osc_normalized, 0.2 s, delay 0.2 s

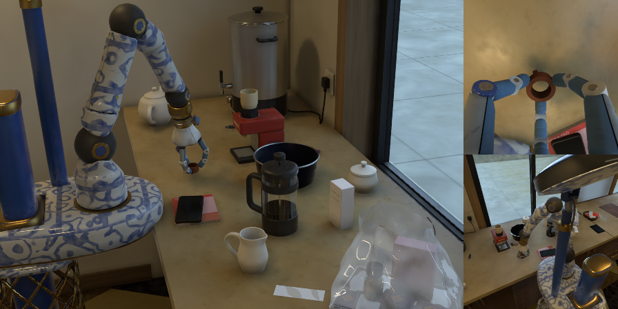R 352 210 47, 13 9 -99, 45 -89 -2, 37, tips 0 -26 146, 23 13 146, -24 14 146. Base. Camera 75 -1604 877, 20 89 -40, 97 -23 -4

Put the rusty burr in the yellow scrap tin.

[0.153, -0.095, 0.103, 0.003, -0.039, -0.050, 0.68, 0.000, 0.000, 0.000, 0.000, 0.000, 0.000, 0.000, 0.000, 0.000, 0.000, 0.000, 0.000]
